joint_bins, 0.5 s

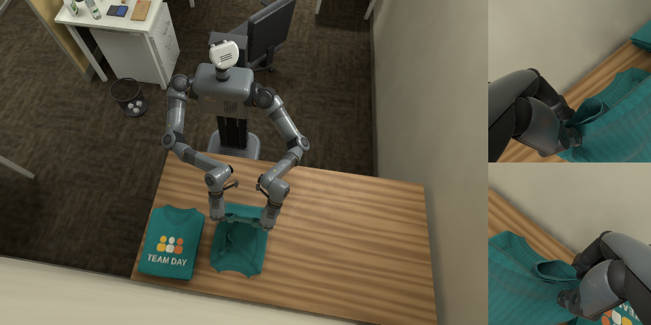R joints 73 12 -49 74 34 -85 59, 675 108 247, 2 7 -100, 100 9 3, 1, tips 17 37 123, 24 54 125, 6 55 124, -13 49 121. L joints 42 51 -16 96 53 -81 23, 678 296 244, 3 -8 -100, -99 12 -4, 0, tips 16 -35 124, 24 -51 125, 6 -52 125, -13 -48 122. Torso joints 581. Base. Camera 980 261 1557, -41 -7 -91, -16 99 0

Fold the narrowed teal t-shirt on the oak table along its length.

128 128 128 129 128 128 128 0 128 128 128 128 128 128 128 128 128 128 128 128 128 128 128 129 128 128 128 0 128 128 128 128 128 128 128 128 128 128 128 128 128 128 128 128
